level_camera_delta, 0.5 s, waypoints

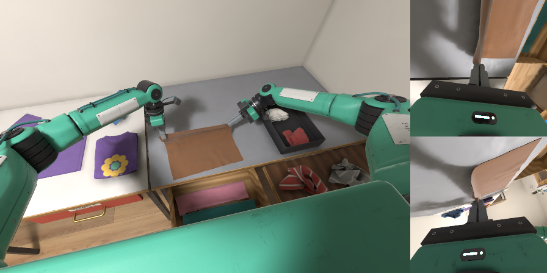R 115 623 525, -77 57 -29, 23 -17 -96, 2. L -180 621 452, 9 97 -24, 23 -25 -94, 2. Base. Head -12 54. Camera 1507, 0 81 58, 100 0 0

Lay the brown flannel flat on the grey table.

R495535535497499492501 L490535535500500500501 B501500500
